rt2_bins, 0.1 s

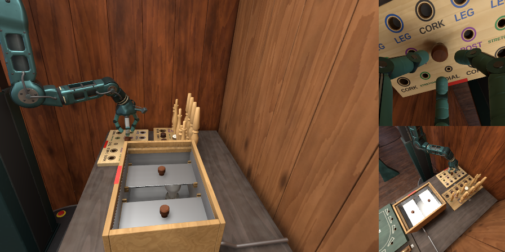R 341 160 92, 0 0 -100, -74 -67 0, 41, tips 0 -29 152, 25 14 153, -25 14 152. Base. Camera 486 -723 557, 16 88 -44, 99 -14 8

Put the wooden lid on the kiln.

0 128 129 126 128 128 128 184 128 128 128 128 128 128 128 128 128 128 128 128
